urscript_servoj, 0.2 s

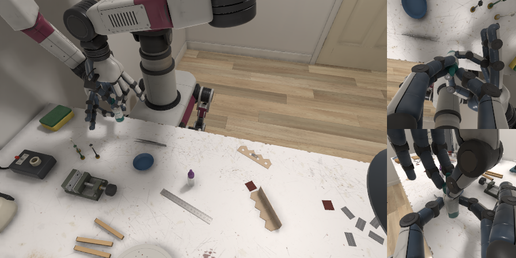R joints 112 -7 14 127 -38 88 65, 450 36 105, 58 79 -21, 81 -59 0, 21, tips 0 -20 144, 23 86 142, 0 18 146, -23 86 142. L joints 107 24 77 114 93 78 4, 447 42 145, 1 0 -100, 8 -100 0, 13, tips 0 17 144, 23 -3 146, 0 -14 146, -23 -78 145. Torso joints 179. Camera 884 408 588, -64 -18 -75, -26 97 -1
servoj([1.9539, -0.1261, 0.2410, 2.2243, -0.6645, 1.5445, 1.1421]) # right
rq_move(213) # right
set_thumb([0.000, -0.020, 0.144]) # right
set_index([0.023, 0.086, 0.142]) # right
set_middle([0.000, 0.018, 0.146]) # right
set_ring([-0.023, 0.086, 0.142]) # right
servoj([1.8660, 0.4138, 1.3480, 1.9951, 1.6183, 1.3693, 0.0705]) # left
rq_move(229) # left
set_thumb([0.000, 0.017, 0.144]) # left
set_index([0.023, -0.003, 0.146]) # left
set_middle([0.000, -0.014, 0.146]) # left
set_ring([-0.023, -0.078, 0.145]) # left
set_torso([0.179])

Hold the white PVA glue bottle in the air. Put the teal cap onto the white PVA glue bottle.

servoj([1.9491, -0.1260, 0.2394, 2.2198, -0.6666, 1.5436, 1.1447]) # right
rq_move(243) # right
set_thumb([0.000, -0.005, 0.138]) # right
set_middle([0.000, -0.007, 0.135]) # right
servoj([1.8463, 0.4239, 1.3593, 1.9936, 1.6131, 1.3817, -0.3485]) # left
rq_move(254) # left
set_thumb([0.000, 0.006, 0.141]) # left
set_index([0.023, 0.002, 0.144]) # left
set_middle([0.000, -0.004, 0.142]) # left
set_torso([0.180])
